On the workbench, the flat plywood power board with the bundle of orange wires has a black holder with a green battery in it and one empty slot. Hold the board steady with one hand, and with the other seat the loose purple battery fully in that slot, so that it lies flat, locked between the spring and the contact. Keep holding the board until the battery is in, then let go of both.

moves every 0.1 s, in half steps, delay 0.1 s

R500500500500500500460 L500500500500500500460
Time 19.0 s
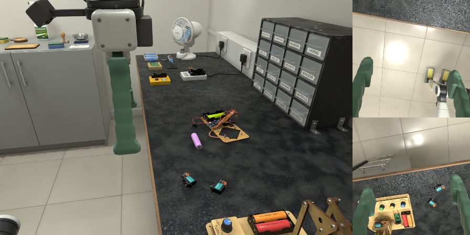C529 R480549334500600500482500598124e458461267 L449537472500600500518500402124e381451494

R502500501501494498460e496490502 L504502495500502500460
R503500503503488497460e491480498 L509504489500506500460
R505500507504474493460e485468496 L518506479498512499460
R509500511505460488460e482462493 L528508469496516499460
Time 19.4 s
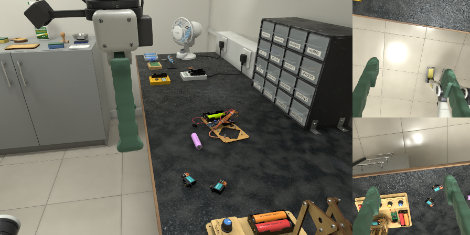C529 R481549335502600501472499596094e457457267 L451538469500600500513500401092e383451493

R511498515507448485460e486474488 L537512458496522499460
R513498516507438482460e491486479 L545516449494526498466
R514500517507432480469e498502475 L549518445494530498500
R514500517504432477500e501508474 L550518443494530498500
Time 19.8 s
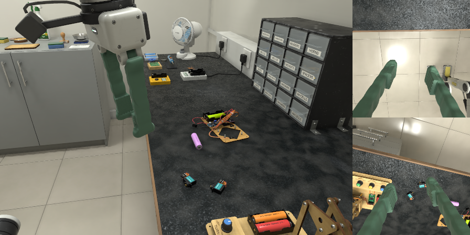C529 R484548339513599509433502575036e455453263 L460541459501600496494496400044e392451487

R513500519502434476500e498504480 L549518445494530495500
R515498520501434474500e495498481 L551518446494528495500
R513498519498434472500e494494482 L549518447494528495500
R514500517496434471500 L549518445494530495500
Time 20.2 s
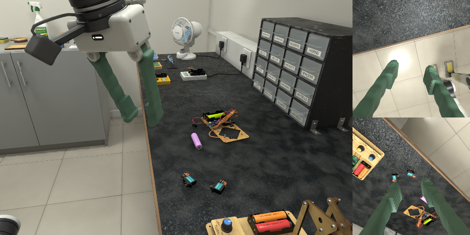C529 R486548343525595519408518534034e454453260 L471545447502600491473492404044e403452480

R514500517494434469500 L549518445494530495500
R513500519493436468500 L549520445494530495500
R513498519490438465500 L548522446494530495500
R513498519488440464500e506518487 L546524448495528493500e540528468
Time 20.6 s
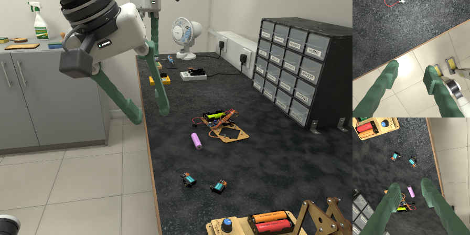C529 R490548347537588529412543481034e454454257 L482550434502599486449489415044e412455471

R514498517487440463500e507524485 L546528448494528492500
R514500517485440462500e503514487 L545534449494530492500
R514498517482442459500 L543538452495530493500
R513498519481444458500 L540542455496530492500
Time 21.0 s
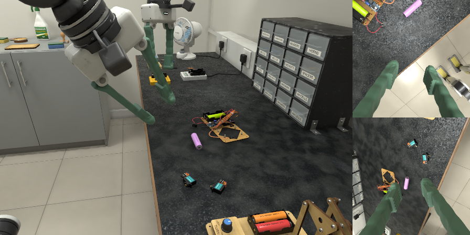C529 R493548351547580537445560442034e455457254 L492557423503598482431489429044e421461463

R513498519479446456500 L539546457495530491500
R513498519479448456500 L539548457494528492500
R513498519476450457500e502504501 L537550458494528492500
R514498517475452453500e502502501 L537552458495528491500
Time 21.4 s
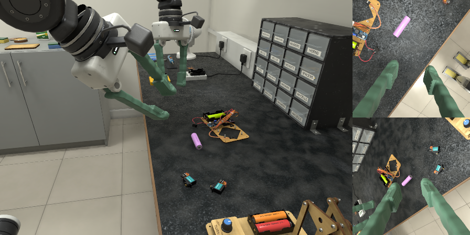C529 R496547355556570544492558419034e455458254 L500568414504597477416490446044e428469455

R513498519473452451500 L536552460496528489500
R511498517473454451500 L535552461496528489500
R514496517471458450500 L536554460495528491500
R514498517470460449500e509528495 L536554460495528491500
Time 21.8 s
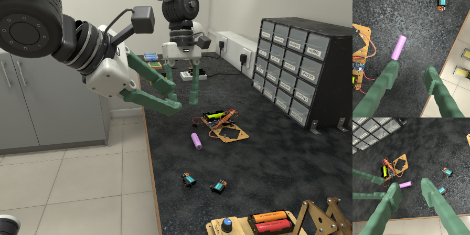C529 R498547358563559550533538413034e456461254 L507578406504596473407494463044e433478446

R511498517470462452500 L534550463495526491500
R510498513473468457500 L530542468498522490500
R507498511480476468500 L523532475499516492500
R505498507485484477500e509534486 L514522483498510493500
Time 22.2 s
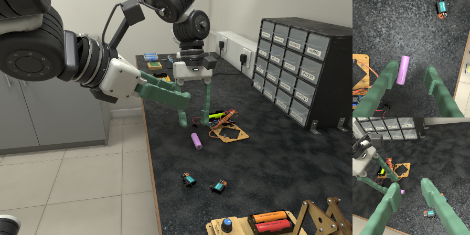C529 R501547361568549555560506420034e458465253 L513587399505595470402499479044e437486436

R502500504493492486500e507536482 L509512492498506496500
R500502503
hold
R500498500
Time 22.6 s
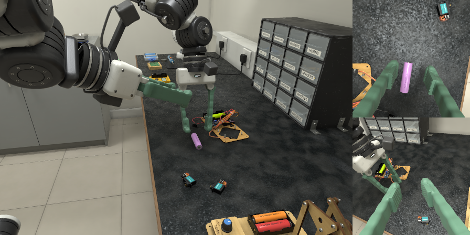C529 R501547362569547555563500422034e459470251 L515588398506595470402500482044e437488435

hold
R500500500
R500498500 L500498500
Re498504499 Le502508504
Re497506497 Le502512507
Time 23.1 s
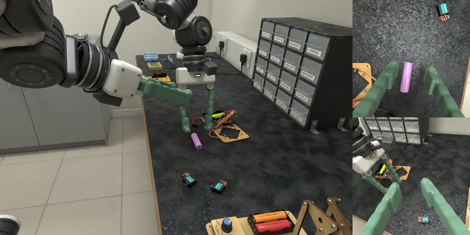C529 R501546362569547555563500422034e459470251 L515588398506595470402501482044e437488436

Re497508497 Le502510510
Re496506499 Le501506511
R500498500498500499500e496508499 Le501510511
Re494506500 Le502508510
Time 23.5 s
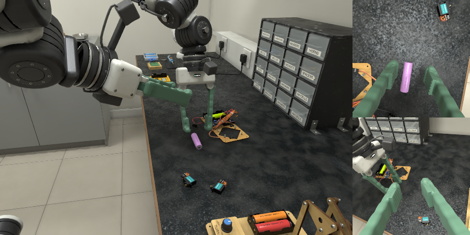C529 R501547362569547556563500422034e458472251 L514588398506595470402500482044e438491439

R500498500500500500500e494506500 Le501508508
R500502500e494508500 Le501512508
Re494508500 L500500500e501510508
Re496506502 Le500510506
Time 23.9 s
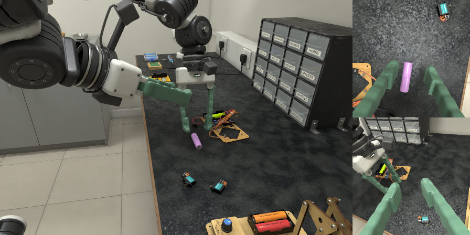C529 R501546362569547556563500422034e457474250 L515588398506595470402501482044e438493441

R500500500e497504500 L500500500e500508503
R500502500e499504502 Le502504501
hold
hold
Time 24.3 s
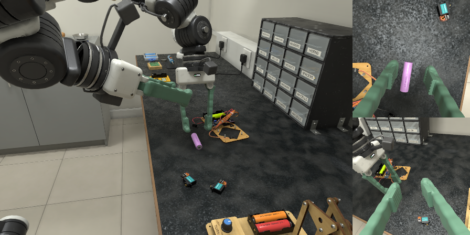C529 R501546362569547556563500422034e457475250 L514588398506595470402501482044e438494441

hold
hold
L503512497499500502494
L505524494
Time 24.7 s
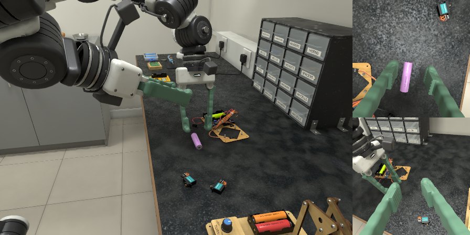C529 R501546362569547556563500422034e457475250 L515589398506595469402500482044e438495441

R500502500 L506538490
L506544490
L505546491
L504538495
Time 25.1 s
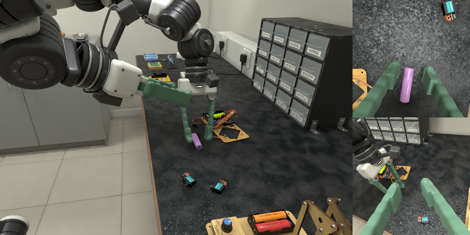C529 R501547362569547555563500422034e457475251 L516598396505595469402499482038e440501438

L501528498
L502518501
hold
hold
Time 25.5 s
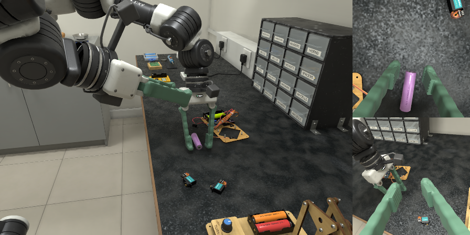C529 R501547362569547555563500422034e457475250 L516602396505595469402500482038e441504437

L500500500500502500500
L500500500500502500462
hold
hold
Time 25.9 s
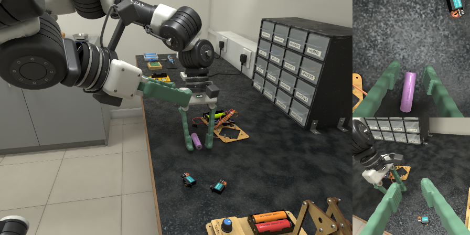C529 R501547362569547556563500422034e457475250 L516602396505595469401500483032e441504437

hold
hold
hold
hold
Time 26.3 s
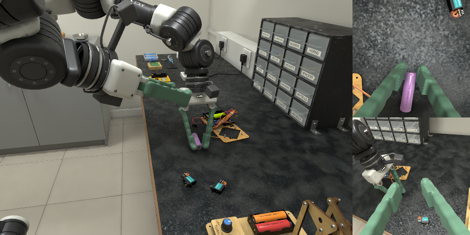C529 R501547362569547556563500422034e457475250 L516602396505595469401500483017e441504437

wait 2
L500494500
L500486500
L500476500
L500468500
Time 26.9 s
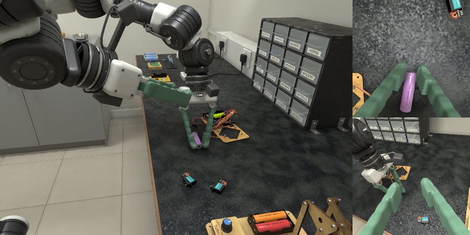C529 R501547362569547556563500422034e457475250 L516600396505595469401500483017e440502437

L500462500
L500462500
L500472500
L500482500
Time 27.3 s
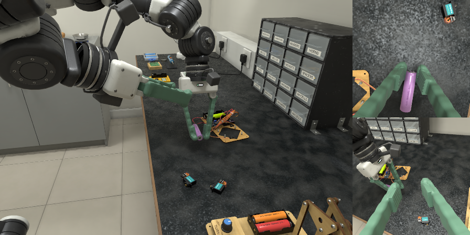C529 R501547362569547556563500422034e457475250 L516592396505595469401500483017e440498438

hold
L500498500
hold
hold
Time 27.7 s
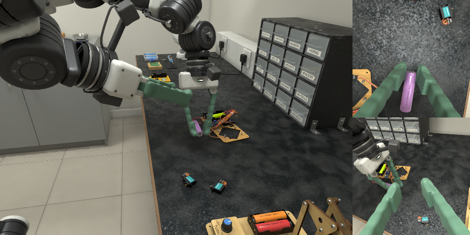C529 R501547362569547556563500422034e457475250 L516591396505595469401500483017e439497437

R505506509 L504496508502492501500
R511514517e515528510 L509490518503482500500
R521524531e524546518 L516484531504468498500
R531534541e527550530 L522478542504456495500
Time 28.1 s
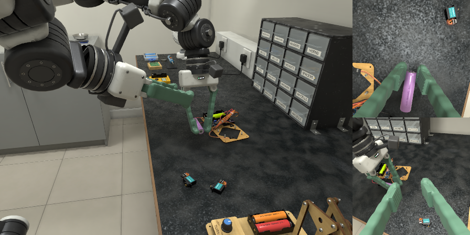C529 R503550366569547555563500422034e460480253 L518589399509595472405500470017e439496440

R540544555e527546546 L530470554504444495500e486482538
R544552563e525546557 L533468564502436494500e485482540
R545552564 L536466566501434493500
R544552566 L534472568498432490500
